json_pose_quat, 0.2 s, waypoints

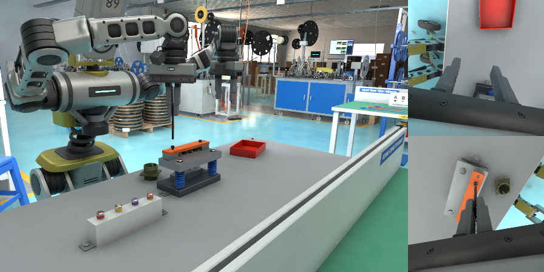R 453 -16 1015, 0 0 -100, -83 -56 0, 5. L 375 310 1022, 0 0 -100, 100 0 0, 50. Base. Camera 1033 -564 1143, -63 74 -24, 75 66 2
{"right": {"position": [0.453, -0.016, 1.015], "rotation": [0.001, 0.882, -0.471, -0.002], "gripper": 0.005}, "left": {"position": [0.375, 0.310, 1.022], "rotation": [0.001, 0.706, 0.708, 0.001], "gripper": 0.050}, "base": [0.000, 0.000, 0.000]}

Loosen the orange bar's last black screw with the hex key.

{"right": {"position": [0.454, -0.003, 1.016], "rotation": [0.000, 0.736, -0.677, -0.002], "gripper": 0.000}}
